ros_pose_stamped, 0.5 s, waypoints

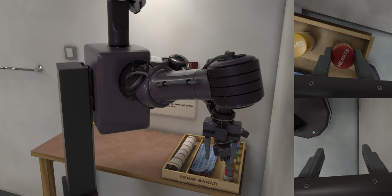R 302 -270 241, -1 0 -100, 75 -66 -1, 66. L 475 -105 68, 22 -14 -97, -53 -85 0, 37. Base. Camera -194 -948 672, 33 90 -28, 94 -35 0
right_pose: {position: {x: 0.3018, y: -0.2696, z: 0.2407}, orientation: {x: -0.910, y: -0.414, z: 0.004, w: 0.003}}
right_gripper: {position: 0.0656}
left_pose: {position: {x: 0.4748, y: -0.1047, z: 0.0676}, orientation: {x: 0.954, y: -0.272, z: 0.123, w: 0.036}}
left_gripper: {position: 0.0372}
base: {forward: 0.0000, left: 0.0000, turn_left: 0.000}

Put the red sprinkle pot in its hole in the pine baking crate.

right_pose: {position: {x: 0.3018, y: -0.2694, z: 0.2408}, orientation: {x: -0.910, y: -0.414, z: 0.004, w: 0.002}}
left_pose: {position: {x: 0.4740, y: -0.1042, z: 0.0658}, orientation: {x: 0.954, y: -0.272, z: 0.123, w: 0.036}}
left_gripper: {position: 0.0562}
base: {forward: -0.0001, left: 0.0000, turn_left: 0.000}
